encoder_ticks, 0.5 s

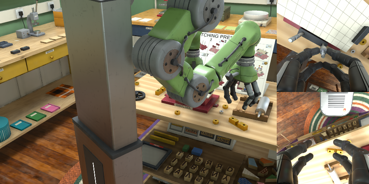R joints -4 -53 84 85 113 155 26, 346 -188 184, 0 0 -100, -3 100 0, 48, tips 18 -32 146, 18 32 147, -18 32 146, -18 -32 147. L joints -10 -31 68 69 130 142 -82, 402 112 118, -5 -7 -100, 79 -61 0, 12, tips 18 14 146, 18 -14 145, -18 -6 143, -18 6 143. Torso joints 815. Base. Camera -522 -784 715, 51 74 -43, 81 -59 -4
2004,1444,2999,3012,3336,3815,2341,48,18,-32,146,18,32,147,-18,32,146,-18,-32,147,1939,1700,2826,2838,3529,3661,1119,12,18,14,146,18,-14,145,-18,-6,143,-18,6,143,815,0,0,2048

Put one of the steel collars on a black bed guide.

2004,1445,2999,3012,3336,3814,2340,48,18,-32,146,18,32,147,-18,32,146,-18,-32,147,1937,1712,2792,2845,3552,3631,1142,0,18,3,141,18,2,139,-18,2,140,-18,-1,139,815,0,0,2048
